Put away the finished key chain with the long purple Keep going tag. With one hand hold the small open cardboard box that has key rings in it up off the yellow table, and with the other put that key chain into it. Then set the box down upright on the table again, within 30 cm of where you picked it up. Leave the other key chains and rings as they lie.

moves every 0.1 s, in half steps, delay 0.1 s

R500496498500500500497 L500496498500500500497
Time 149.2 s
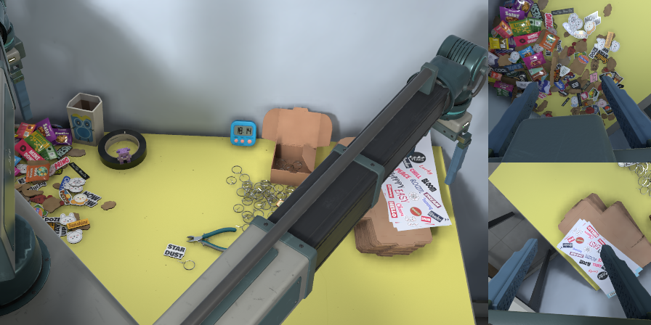C547 R588743471500600500433500575080e571680451 L391743511499600500567500426080e397680486

R492496498500492500500 L518496499500504498500
R482498495500480500492 L546496500500508496491
R470498495502466502500 L578496503500514494500
R460498494502454502495 L606496505498520490486
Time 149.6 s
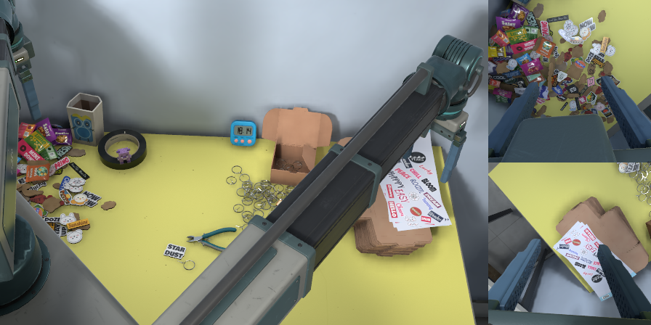C547 R585743471500600500426500568072e570680451 L397743512501600500564499423072e400680486

R454498494502448502500 L622496505499524488500
R452496494502446500494 L626496506501524488494
R452496494502446500500 L626494506501524488500
R452496494502446502495 L626494508501524488494
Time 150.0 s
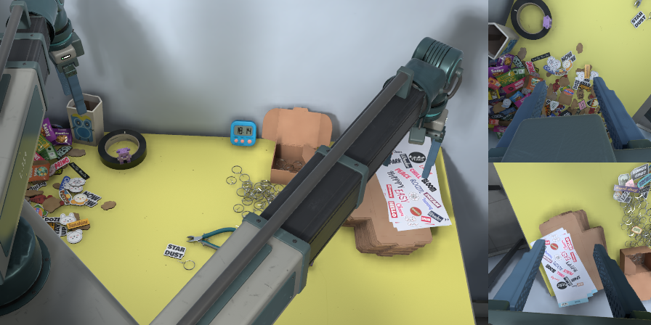C547 R576743470499600501406499535061e562680449 L423743514508600499550495413059e416680489

R452496494502448502500 L626494508501524486500
R452498494502448502495 L626492508503522486494
R452496494502446500500 L626492508503522486500
R452496494502446500495 L626492508503524486494
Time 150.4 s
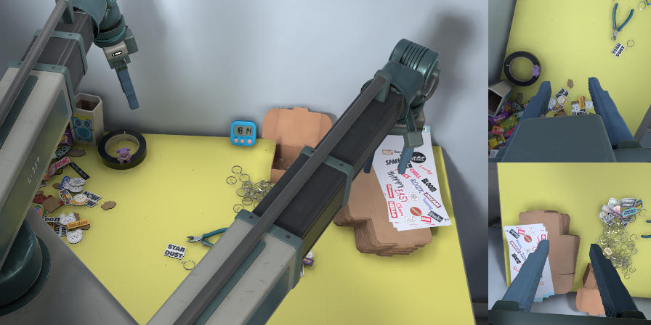C547 R566743469497600501400497496051e554680447 L450742516517599497533492406047e433680492

R452496494502446502500 L626490508503524486500
R452496494502446502494 L624490506505524486494
R452496494504446500500 L624490506505522486500
R452496494504446500495 L626490508505522486494
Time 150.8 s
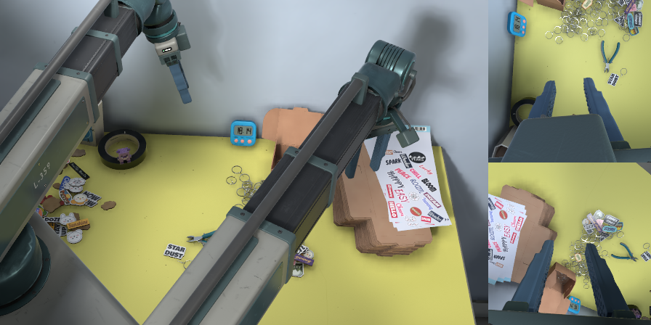C547 R556743468496600501410497457040e545680446 L477741519525597496515492402035e451680496

R452496494504446502500 L626488508505522486500
R452496494504448502495 L624488508507522486494
R452496494504448500500 L624488508507522486500
R452496496504446500497 L624488508507522486497
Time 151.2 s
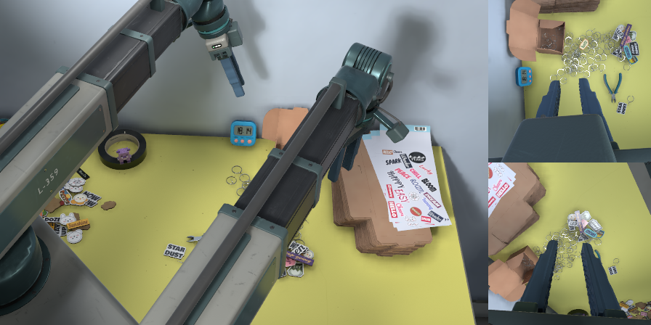C547 R545743467495600502433498426030e537680444 L504740521533594495499495400023e470680500

R458496496504452500500 L610488507507520488500
R466496494502462500500 L588490504504516490500
R478496495502476500500 L554492502502510494500
L522494499
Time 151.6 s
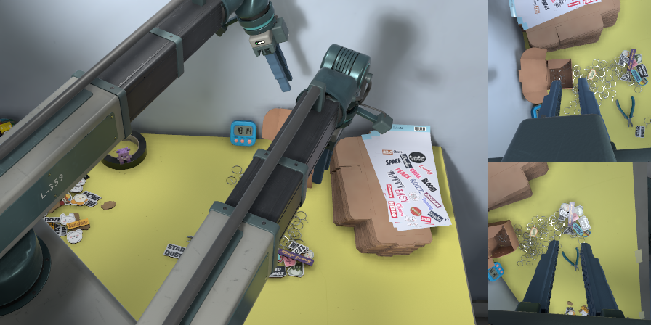C547 R537743467494600502460500408027e530680442 L526738523538592493485499401020e487680505

R498496498
hold
hold
hold
R500498498
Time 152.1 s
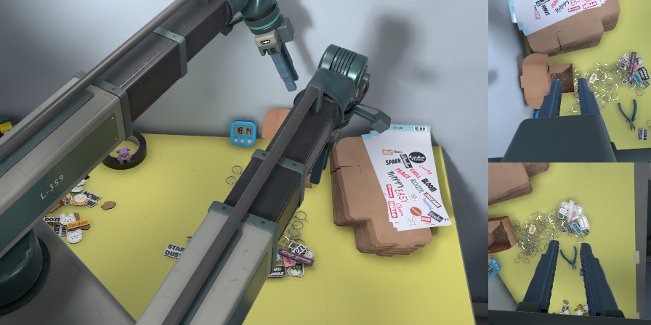C547 R537743467494600503462500408027e529680442 L527738523539592493484500401020e490680505

R500502498 L498502498
R500512498e502516502 L500512498e498516498
R500524498e502528502 L500524498e500528498
R498534498e502538502 L500534498e500538498
R498544498e500542502 L498544498e502542498
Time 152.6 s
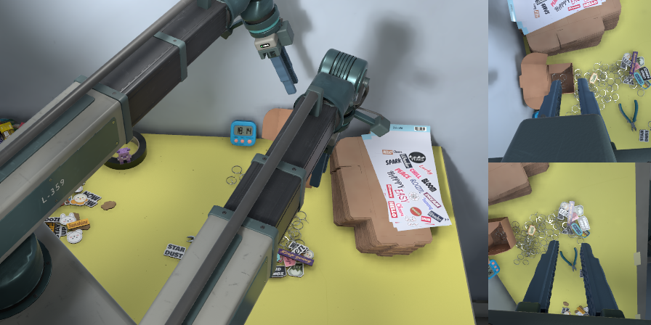C547 R537746467494600503462500408027e529683442 L527741523539592493484500401020e490683505

R498552498e500546502 L498552498e504546498
R500554498e500544502 L500554498e506544498
R500556498e500544502 L500552498e504544498
R500554498e502544502 L498550498500500496500e500544498
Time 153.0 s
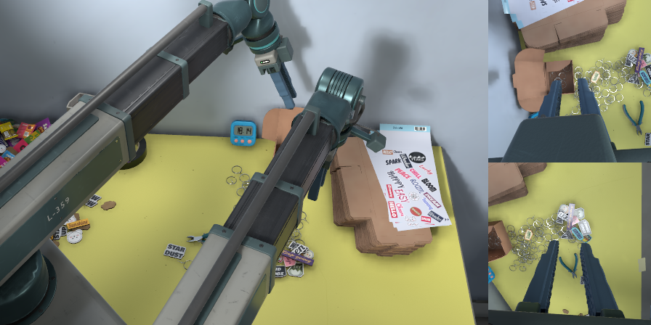C547 R537756467494600503462500408027e529693442 L527751523538592494484500401020e490693505

R498556498e502544502 L498552498e500544498
R498554498e502544502 L500550498e502544498
R500554498e502544502 L500550498e502544500
R500554498e502544502 L498550498e500544500
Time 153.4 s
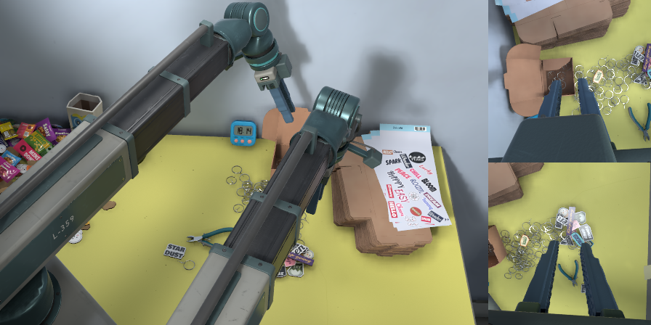C547 R537766467494600503462500408027e529703442 L527761523538592494484500401020e490703505

R500556498e502544502 L498552498e502544500
R498554498e500544502 L500550498e502544500
R498556498e500544502 L500552498e502544500
R500556498e502544502 L500552498e502544500
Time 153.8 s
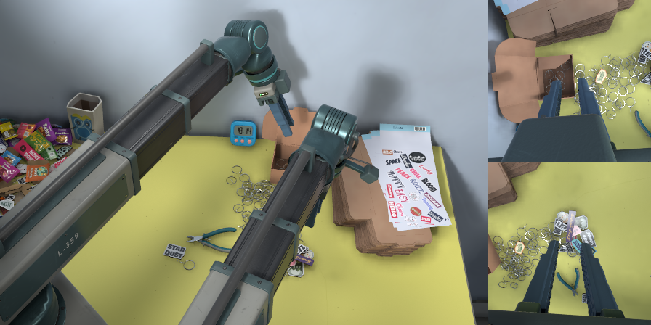C547 R537776467494600503462500408027e529713442 L527771523538592494484500401020e490713505

R500556498e502544502 L500552498e502544500
R500556498e502544502 L498552498e500544500
R498556498e500544502 L498552498e500544500
R498554498e502544502 L498550498e500544500
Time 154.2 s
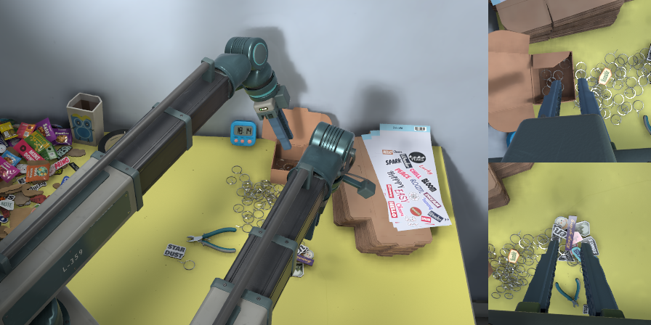C547 R537786467494600503462500408027e529723442 L527781523538592494484500401020e490723505

R500550498e502544500 L500546498e498544500
R500540498e504544500 L500536498e494544502
R500526498e504528500 L500522498e496528500
L498506498e498512500
